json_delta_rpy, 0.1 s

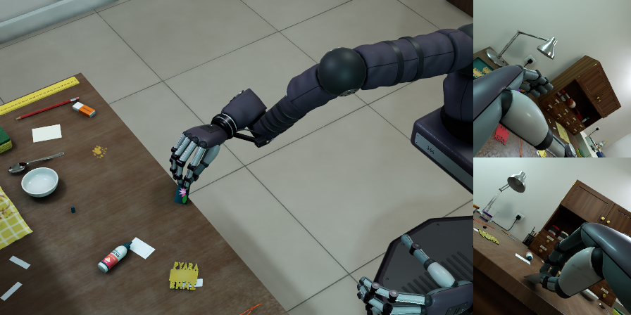R 696 -414 790, 76 23 -61, 58 18 79, 0, tips 15 33 141, 22 45 142, 4 46 141, -13 45 136, -27 49 121. L 623 144 1040, 28 -96 7, -95 -29 -9, 114, tips 15 24 137, 21 -109 141, 4 -109 141, -13 -110 136, -28 -111 118. Camera 1281 672 2117, -39 -58 -71, -83 56 -1

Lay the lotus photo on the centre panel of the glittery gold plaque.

{"right": {"position": {"x": 4.0, "y": 1.2, "z": 5.8}, "thumb": {"thumb_x": 0.0, "thumb_y": 3.2, "thumb_z": -0.8}, "index": {"index_x": -0.3, "index_y": -1.2, "index_z": -0.4}, "middle": {"middle_x": 0.0, "middle_y": 4.0, "middle_z": -0.7}}}
